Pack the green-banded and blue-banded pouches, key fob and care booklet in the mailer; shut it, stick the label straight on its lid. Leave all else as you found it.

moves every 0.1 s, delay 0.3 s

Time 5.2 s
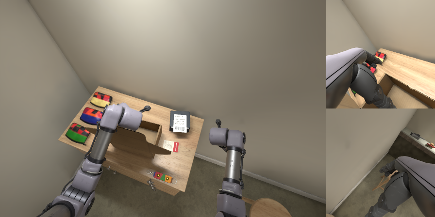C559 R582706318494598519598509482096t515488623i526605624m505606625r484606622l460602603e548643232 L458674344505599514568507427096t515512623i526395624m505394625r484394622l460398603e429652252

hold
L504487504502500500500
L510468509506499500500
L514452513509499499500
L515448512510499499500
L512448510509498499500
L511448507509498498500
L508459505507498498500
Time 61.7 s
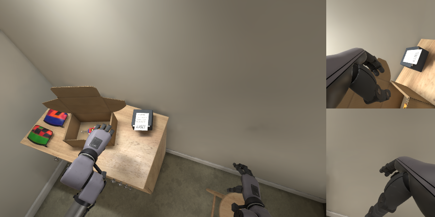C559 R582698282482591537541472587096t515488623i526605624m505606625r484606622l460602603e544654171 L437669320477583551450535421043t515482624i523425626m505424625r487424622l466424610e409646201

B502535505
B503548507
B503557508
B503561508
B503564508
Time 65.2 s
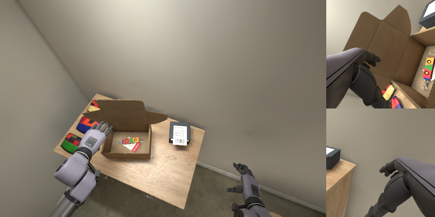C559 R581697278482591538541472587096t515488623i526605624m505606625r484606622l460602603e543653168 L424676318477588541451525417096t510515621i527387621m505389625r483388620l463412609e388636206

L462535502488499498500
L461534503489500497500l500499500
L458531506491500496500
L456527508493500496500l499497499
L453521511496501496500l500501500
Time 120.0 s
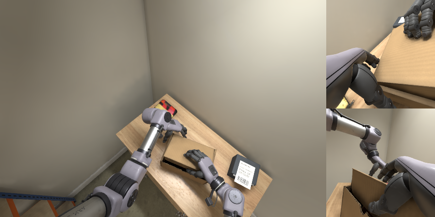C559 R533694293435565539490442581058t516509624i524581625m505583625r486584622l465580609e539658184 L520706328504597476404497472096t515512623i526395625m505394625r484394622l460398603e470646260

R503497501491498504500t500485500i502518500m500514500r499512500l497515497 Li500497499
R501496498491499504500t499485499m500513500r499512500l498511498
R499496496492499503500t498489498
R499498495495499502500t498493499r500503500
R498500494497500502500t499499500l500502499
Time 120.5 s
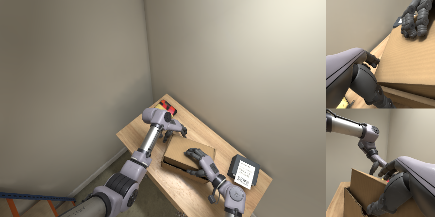C559 R534694293432566531491449586078t517501625i525593626m505594626r485594622l463591608e540658185 L519706328504597476404497472096t515512623i526395625m505394625r484394622l460398603e470646260

R499501494497500501500t500502501 Li500501500
R498503493498500501500
R498506492r500499500
R498509492501500500500t500501500r500498500l500499501
R498511493502500499500r500497500l500499501 Li500501501
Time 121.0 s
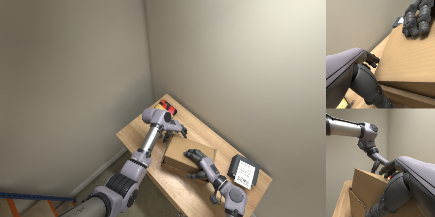C559 R533693291430566526491456589089t515494624i525598626m505599626r484600622l462596606e539658185 L520706328504597476404497473096t515512623i526394624m505394625r484394622l460398603e470646260

R498513494503500499500r500495500 Li500501501
R498514494503500499500
R498515494504500498500r500495501
R498515495505500498500r500495501
R498514496505500498500
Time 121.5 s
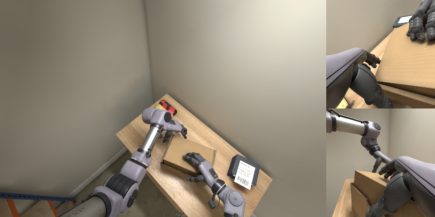C559 R532697288431566528491452587088t515496625i525598625m505599626r484600621l461598606e539658182 L520706328504597476404497473096t515512623i526394624m505394625r484394622l460398603e470646260

R499511497504500498500
R499509498503500499500
R499507498l501497501
R500505498501500500500
R500504499500500500500r500499501
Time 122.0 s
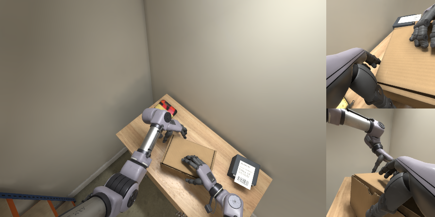C559 R532703286433566534489445583088t515496625i525598625m505599626r485598622l461597606e541658180 L520706328504597476404497473096t515512623i526396625m505394625r484394622l460398603e470646260

Rr500501500l500499500
Rr500503500
Rl500501500
hold
R499499499 L500498500
R500484500 L501485502
R501466500 L502470503
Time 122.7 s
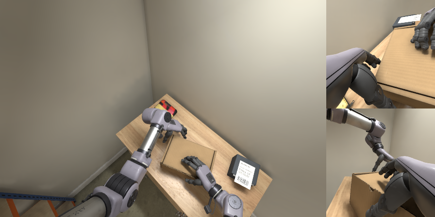C559 R532705286434566536488444582088t515496625i525598625m505599626r485598622l462595607e541658180 L520706328504597476404497473096t515512623i526396625m505394625r484394622l460398603e470646260

R503456498500500500500l500501499 L502457503
R507455492501500499500 L501455501
R515457486501500497500 L500469500
R523460481501501495500
R531467480500505492500
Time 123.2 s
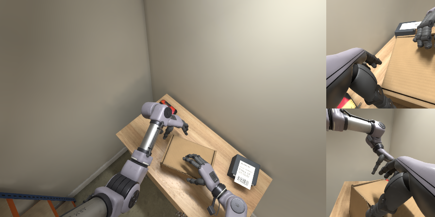C559 R533691285434566535488444582088t515496625i525598625m505599626r485598622l462594607e539658177 L520693329504597476404497472096t515512623i526396625m505394625r484394622l460398603e471646260

R537476483499509491500
R537488489497512491500 L500500500
R536497493496515492500
R532503494495516493500
R529505493494517495500
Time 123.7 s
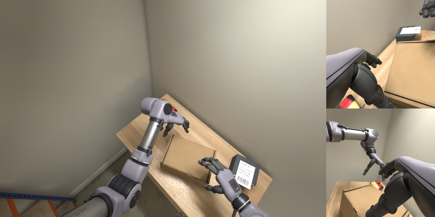C559 R548674277446574540489446584088t515496625i525598625m505599626r485598622l462593608e548656164 L520687329504597476404497473096t515512623i526396625m505394625r484394622l460398603e472645260

R525505491493518496500
R519504490494517497500
R511503493496511498500
hold
hold
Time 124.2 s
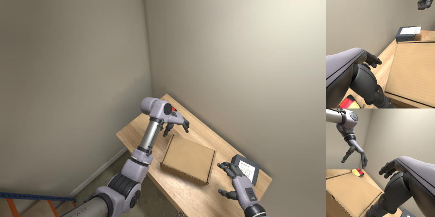C559 R564676273466583545510456589088t515496625i525598625m505599626r485598622l462593608e549653156 L520687329504597476404497473096t515512623i526396625m505394625r484394622l460398603e472645260

hold
hold
hold
B499497497
B496490489
B492479476
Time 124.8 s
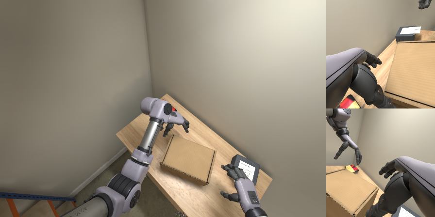C559 R566676272470584545515458589088t515496625i525598625m505599626r485598622l462593608e545653155 L520687329504597476404497473096t515512623i526396625m505394625r484394622l460398603e472645260

B487467462
B482457452
B478449443
B475442435
B474440432
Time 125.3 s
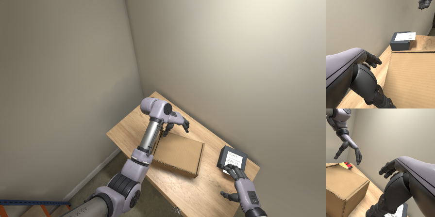C559 R567673259471584546518458589088t515496625i525598625m505599626r485598622l462593608e542650143 L524685318503597475403497476096t515512623i526396625m505394625r484394622l460398603e473642250

B473439431
B473439431
B475442434
B478449441
B481455448
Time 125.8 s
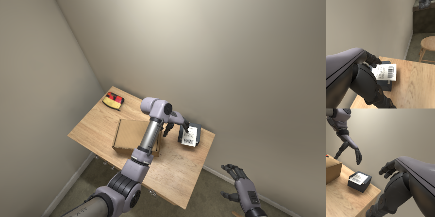C558 R571670261472584546519458588088t515496625i525598625m505599626r485598622l462593608e545646145 L529681320502597475403497478096t515512623i526396625m505394625r484394622l460398603e477639254

B485464459
B490475472
B495487485
hold
hold
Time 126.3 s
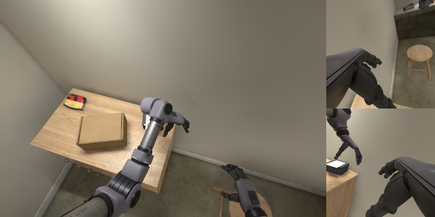C559 R566675267470584545515458589088t515496625i525598625m505599626r485598622l462593608e544651151 L520686324504597476404497473096t515512623i526396625m505394625r484394622l460398603e470643256

hold
hold
hold
hold
hold
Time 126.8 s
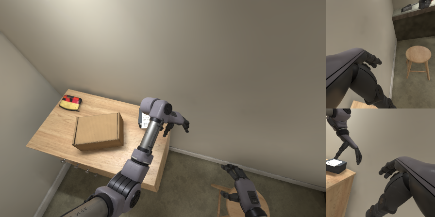C559 R561672272470584545515458589088t515496625i525598625m505599626r485598622l462593608e540648155 L515683329504597476404497473096t515512623i526396625m505394625r484394622l460398603e467641260

Lr500502500
Lr502520501l502508504
Lr504551487l508536505
Lr505562457l512560485
Lr503542447l510554458
Lr500515460l505527455
Lr500502486l501505473
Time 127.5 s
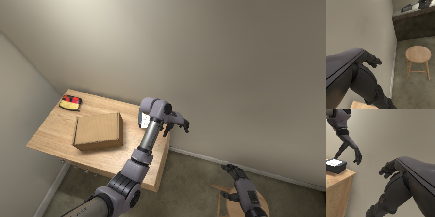C559 R561672272470584545515458589088t515496625i525598625m505599626r485598622l462593608e540648155 L515683329504597476404497473096t515512623i526396625m505394625r487432617l465422610e467641260

Lr500500495l500499490
L498501501500499500500t500499501i500502501m500502500l500499495
L488507508502492500500t500495502i499505501m500505500
L476513515504485500500t500492502i499509501m500509500l500500499
L469517519505482500500t500490501i499510500m500510500
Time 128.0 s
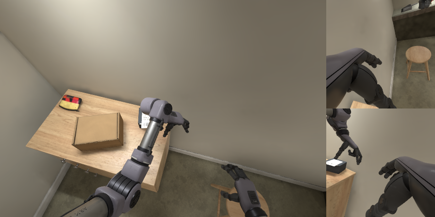C559 R561672272470584545515458589088t515496625i525598625m505599626r485598622l462593608e540648155 L515683329504597476404497472096t515512623i526396625m505394625r489460567l473463561e467641260

L470517519506481500500t500489500i499510499m500511500
L472516519506481501500t500491499i499509499m500511500
L474515518506481501500t500491500i499509500m500511500
L475514518507481501500t500491500i499510500m500511500
L476514517507481501500t500489500i499511500m500511500
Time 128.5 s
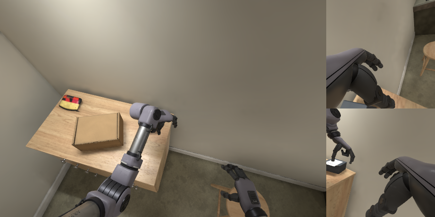C559 R561672272470584545515458589088t515496625i525598625m505599626r485598622l462593608e540648155 L503690337509598485415500447075t515499625i524410625m505407625r489460567l473463560e458645257

L478513515508482502500t500490500i499510500m500511500
L480511515509482502500t500490500i500505500m500505500
L483510514509482502500t500497500i500503500m500505500
L485510513509482502500t500497500
L487508512510483503500i500502500
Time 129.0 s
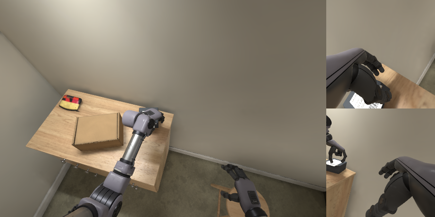C559 R561672272470584545515458589088t515496625i525598625m505599626r485598622l462593608e540648155 L490697347510600500437506423044t515484625i523425625m505425625r489460567l473463560e452649252

L488507510511483503500t500489498i499506499m500505498r500500498l500500498
L490505508512483503500t500498500i500501500m500500499r500500499l500500499
L493504507512484503500i500499500m500499500l500499500
L496503504513485503500r500500501l500500501
L497501502515486503500
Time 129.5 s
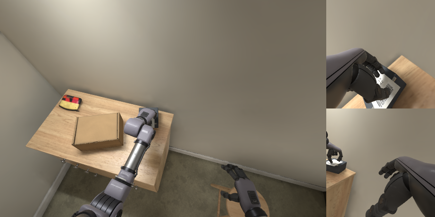C559 R561672272470584545515458589088t515496625i525598625m505599626r485598622l462593608e540648155 L482701354503598519463519409031t515476624i523430625m505430624r489460566l473463559e452650246

L500499497515488502500
L501499495515490502500
L502498491516491501500
L502497486518492500500
L502496480519495498500
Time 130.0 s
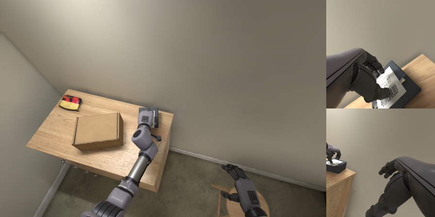C559 R561672272470584545515458589088t515496625i525598625m505599626r485598622l462593608e540648155 L480701356491591541485540409036t515479625i523428625m505428625r489460566l473463560e454651241

L501496476520497497500
L499495472520499495500
L498495468520501493500
L495497465519504492500
L493498465518505492500
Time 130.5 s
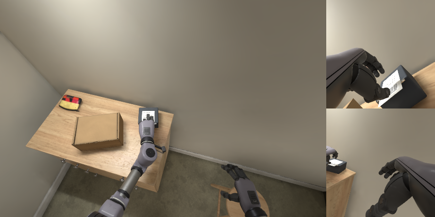C559 R561672272470584545515458589088t515496625i525598625m505599626r485598622l462593608e540648155 L480698348487573567495567426036t515479625i523428625m505428625r489460566l473463560e447653233

L494498475512504494500
hold
hold
L500499501501500500500
hold
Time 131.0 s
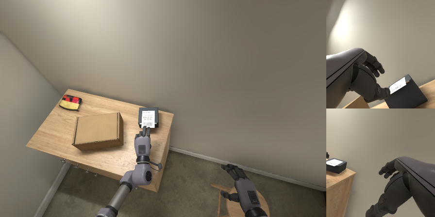C559 R561672271470584545515458589088t515496625i525598625m505599626r485598622l462593608e540648155 L478696333498554584501584446036t515479625i523428625m505428625r489460566l473463560e439654221

hold
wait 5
L499511507
L498522513
L498524517
L498523517
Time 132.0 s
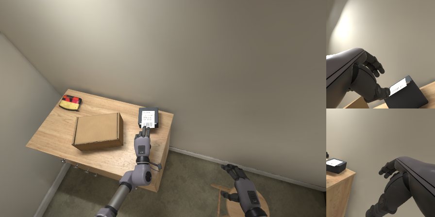C559 R561672271470584545515458589088t515496625i525598625m505599626r485598622l462593608e540648155 L478696333498553585501585447036t515479625i523428625m505428625r489460566l473463560e438654223

L498516518
L499509519
L500505520
L500503518
L500501511
